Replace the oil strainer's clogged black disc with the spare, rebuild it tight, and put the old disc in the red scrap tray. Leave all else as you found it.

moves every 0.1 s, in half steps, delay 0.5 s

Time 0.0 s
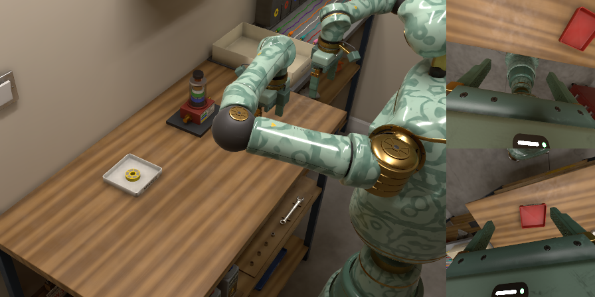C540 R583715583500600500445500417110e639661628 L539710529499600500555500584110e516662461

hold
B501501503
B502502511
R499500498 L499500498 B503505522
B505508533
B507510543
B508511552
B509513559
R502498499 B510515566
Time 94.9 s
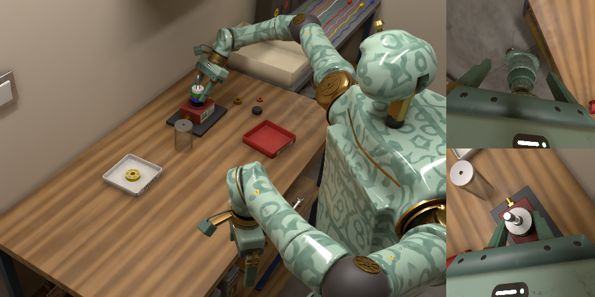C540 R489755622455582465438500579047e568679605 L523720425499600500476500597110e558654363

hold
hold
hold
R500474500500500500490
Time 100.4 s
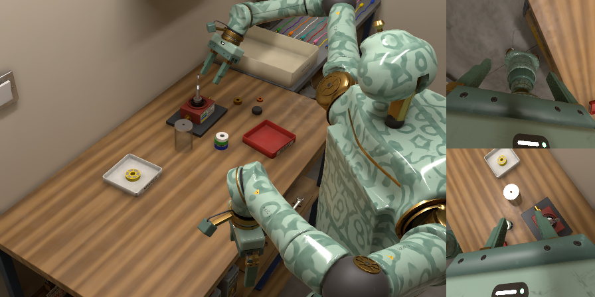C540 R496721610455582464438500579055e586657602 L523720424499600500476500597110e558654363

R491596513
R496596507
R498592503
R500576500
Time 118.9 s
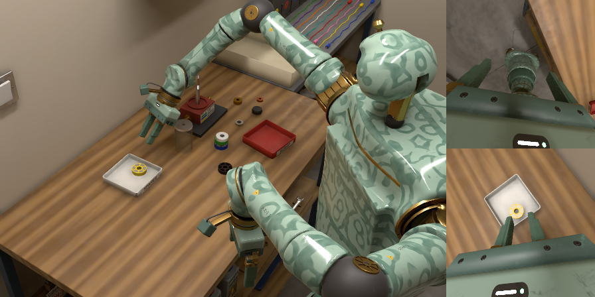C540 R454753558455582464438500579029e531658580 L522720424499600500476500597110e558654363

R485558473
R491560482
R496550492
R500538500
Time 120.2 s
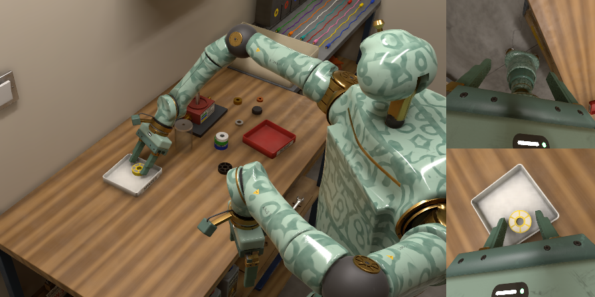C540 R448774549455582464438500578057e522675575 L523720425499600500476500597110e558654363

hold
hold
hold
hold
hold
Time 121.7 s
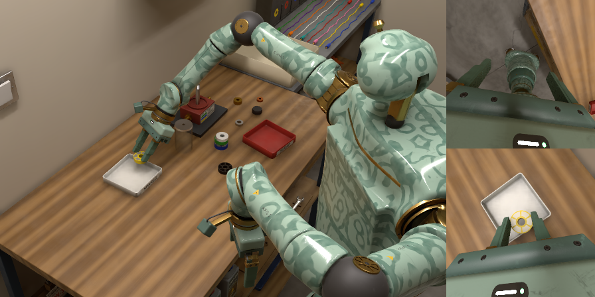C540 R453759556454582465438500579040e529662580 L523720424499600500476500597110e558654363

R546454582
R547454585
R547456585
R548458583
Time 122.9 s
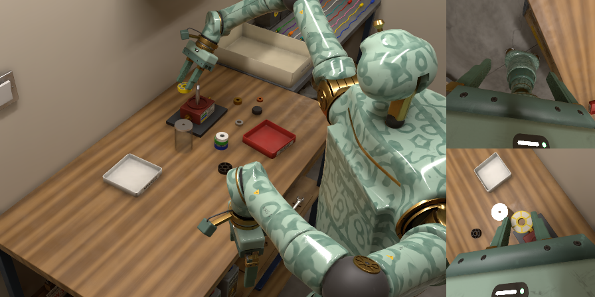C540 R482729608454582464439500579040e560648594 L523720425499600500476500597110e558654363

hold
hold
R498500499
R497502498
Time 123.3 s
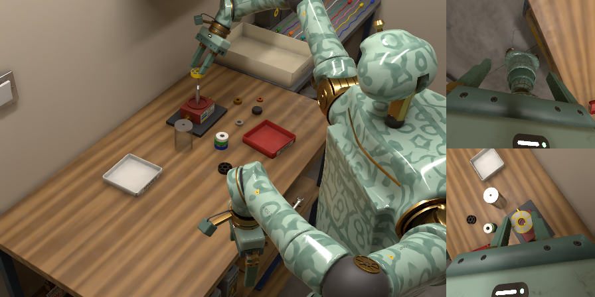C540 R489727621455582464438500579040e562652597 L523720425499600500476500597110e558654363

R497510498
R498522499
R500538500
R502554501
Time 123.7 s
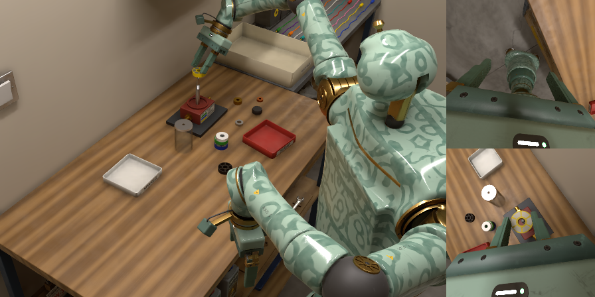C540 R489728621455582464438500579040e562652597 L523720425499600500476500597110e558654363

R502564501
R500566500
R501568498
R503566499
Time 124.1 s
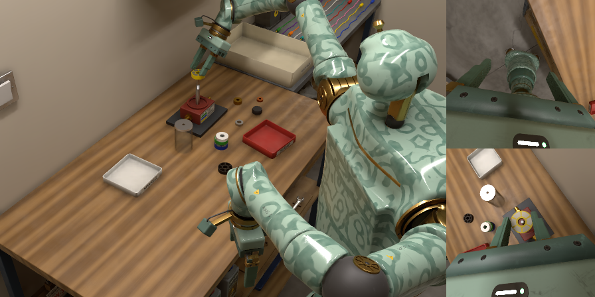C540 R489731621455582464438500578040e561655598 L523720425499600500476500597110e558654363

R502560501
R502548501
R502526501
hold
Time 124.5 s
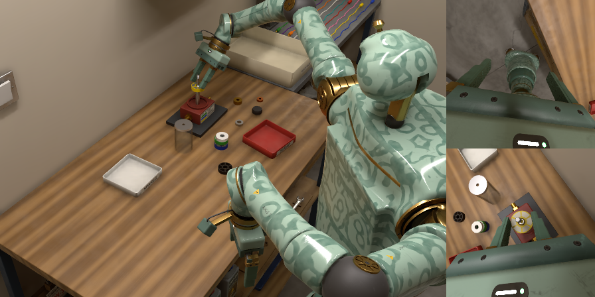C540 R489748621455582464438500578040e560665601 L523720425499600500476500597110e558654363

R503504499
hold
R501504498501500498514
R501502498
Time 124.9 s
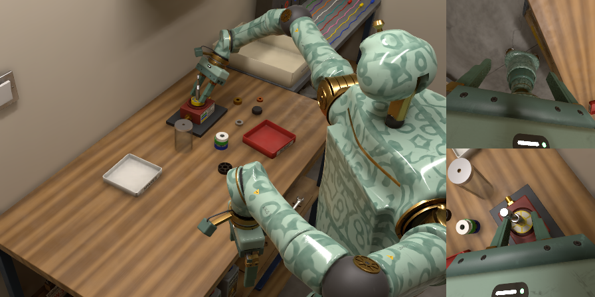C540 R489757621455582464438500578040e560673602 L523720425499600500476500597110e558654363

R500498500
hold
hold
hold
hold
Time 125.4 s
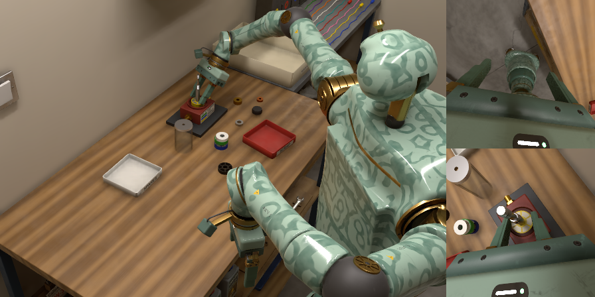C540 R489758621455582464438500579054e560673602 L523720425499600500476500597110e558654363

hold
hold
R501486498
R501468498
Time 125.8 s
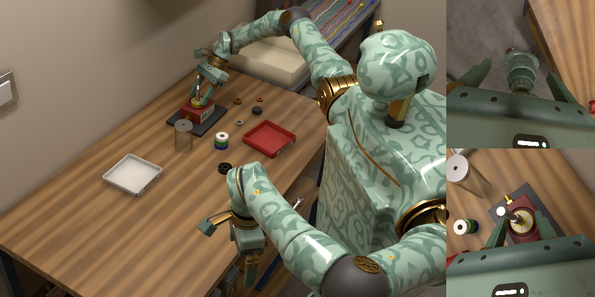C540 R489758621455582465438500579054e560673602 L523720425499600500476500597110e558654363

R503438499500496500500e498452489
R504412501500490500500e498440484
R508400498500488500500
R514398497499488502500
R525404495499488502500
R538414494500488500500
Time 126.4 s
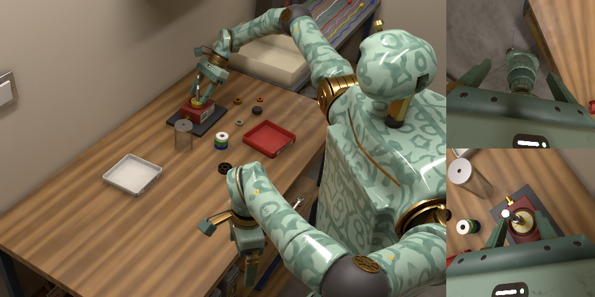C540 R489750621455582464437500578054e560667601 L523720425499600500476500597110e558654363

R554450491500488500500
R567492490498488499500
R570534489498488499500
R568564488500488500500e523508508
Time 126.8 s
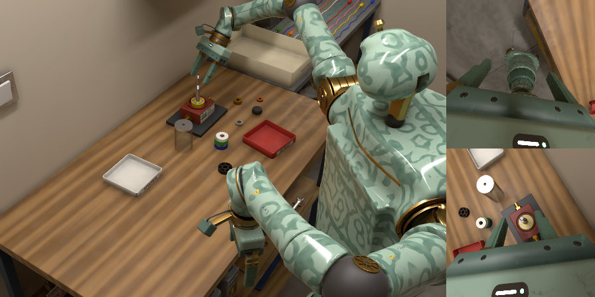C540 R492729621458582460431499572054e563653597 L523720425499600500476500597110e558654363

R563580489500486500500
R554586491501486498500
R547590491501488498500
R544592491500488500500
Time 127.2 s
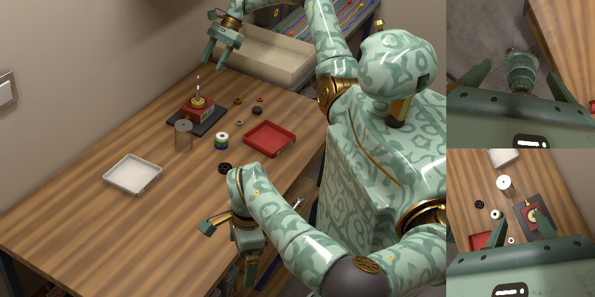C540 R506725618462582457425500566054e571647596 L523720424499600500476500597110e558654363

R541594494500488500500
R534592496501488498500
R525582495501490498500
R515568496500492500500
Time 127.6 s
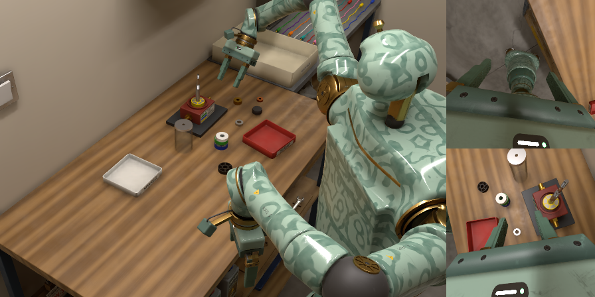C540 R518744616466582454419500559054e573654600 L523720425499600500476500597110e558654363

R508540498
hold
hold
hold
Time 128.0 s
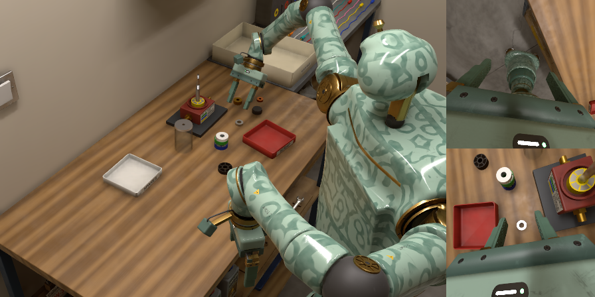C540 R525762615470582451414500552054e572666604 L523720425499600500476500597110e558654363

R498512499501500498488
R497526501
R497526501
R500520500
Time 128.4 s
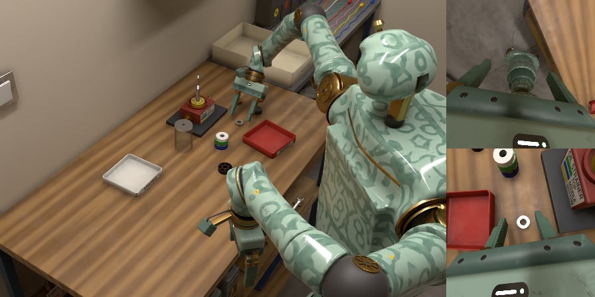C540 R526769615471582450413500549054e570670604 L523720425499600500476500597110e558654363

R500510500
R500504500
hold
hold
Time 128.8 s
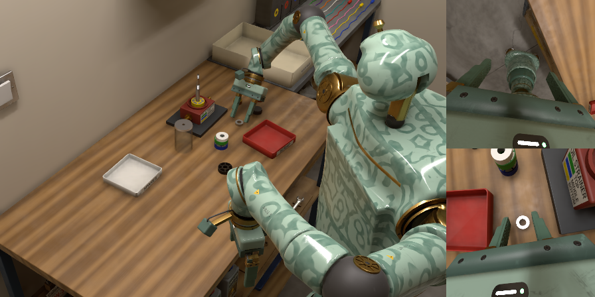C540 R526773615472582450413500549042e569674605 L523720425499600500476500597110e558654363

R503498499500500500471
hold
hold
R500500500
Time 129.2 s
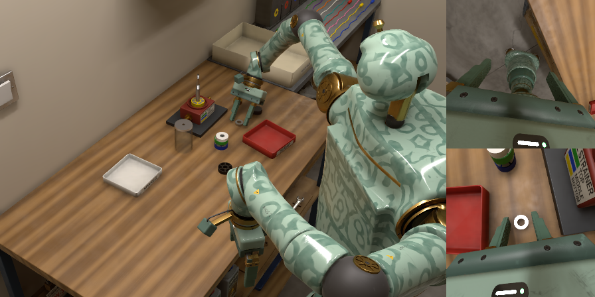C540 R526775615472582450413500549042e568675605 L523720425499600500476500597110e558654363

hold
hold
R500492500
R500478500
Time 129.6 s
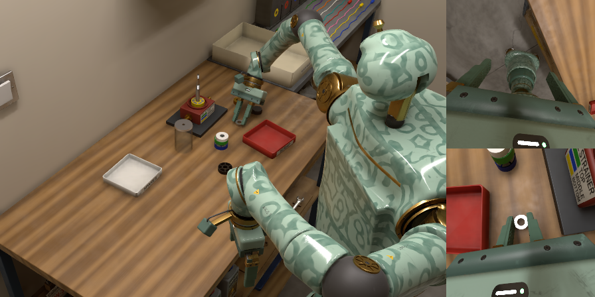C540 R526775615472582450413500549025e569675605 L523720425499600500476500597110e558654363

R494446501500506500500
R486416503500514500500
R473402504499518502500
R459402506499518502500e508434481
R447406507498518499500
R438410509498518499500
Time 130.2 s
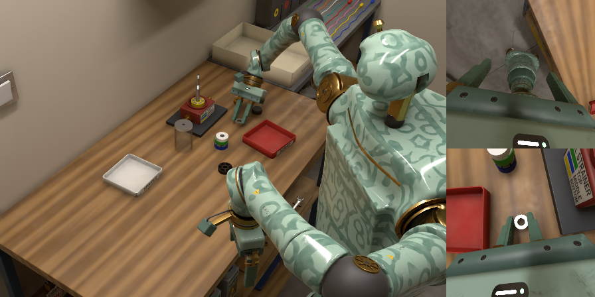C540 R526772615472582450413500550025e570670604 L523720425499600500476500597110e558654363

R432416512499518502500
R426422513501520503500
R419432513499520502500
R417444512500518500500
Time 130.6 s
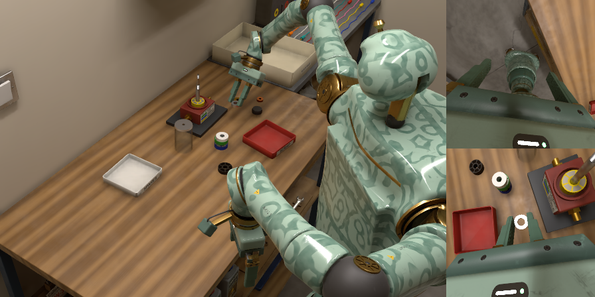C540 R518751617465582455421500561025e572656601 L523720425499600500476500597110e558654363

R433474510500514500500e463508494
R453500509501512503500e469514499
R475506505e487512501
hold
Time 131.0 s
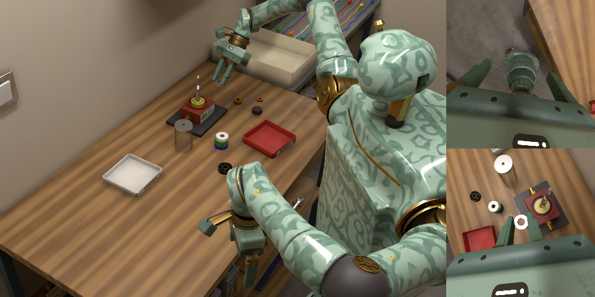C540 R500731619458582461432500573025e568650598 L523720425499600500476500597110e558654363

R502500501500500500500
R503500499
R501502498
R500510500
